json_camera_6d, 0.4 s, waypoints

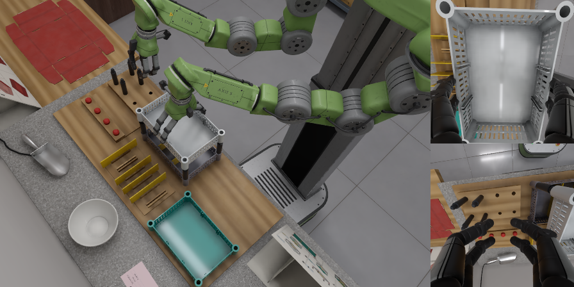R -246 -252 1228, -23 57 79, 60 72 -35, 28, tips 18 -22 147, 18 22 147, -18 22 147, -18 -21 147. L -114 -66 1161, -11 43 89, 74 -56 36, 126, tips 18 83 141, 18 -82 141, -18 -82 141, -18 83 140. Base. Camera 1184, 6 -48 -88
{"right": {"position": [-0.246, -0.252, 1.228], "rotation": [0.770, -0.392, 0.503, 0.596, 0.723, -0.349], "gripper": 0.028, "thumb": [0.018, -0.022, 0.147], "index": [0.018, 0.022, 0.147], "middle": [-0.018, 0.022, 0.147], "ring": [-0.018, -0.021, 0.147]}, "left": {"position": [-0.114, -0.066, 1.161], "rotation": [-0.661, -0.704, 0.259, 0.742, -0.563, 0.364], "gripper": 0.126, "thumb": [0.018, 0.083, 0.141], "index": [0.018, -0.082, 0.141], "middle": [-0.018, -0.082, 0.141], "ring": [-0.018, 0.083, 0.140]}, "base": [0.000, 0.000, 0.000]}

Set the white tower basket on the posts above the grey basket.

{"right": {"position": [-0.246, -0.252, 1.228], "rotation": [0.770, -0.392, 0.503, 0.596, 0.723, -0.348], "gripper": 0.028, "thumb": [0.018, -0.021, 0.147], "index": [0.018, 0.022, 0.147], "middle": [-0.018, 0.022, 0.147], "ring": [-0.018, -0.021, 0.146]}, "left": {"position": [-0.115, -0.061, 1.173], "rotation": [-0.661, -0.705, 0.258, 0.742, -0.563, 0.364], "gripper": 0.126, "thumb": [0.018, 0.059, 0.149], "index": [0.018, -0.048, 0.151], "middle": [-0.018, -0.047, 0.150], "ring": [-0.018, 0.045, 0.151]}, "base": [0.000, 0.000, 0.000]}
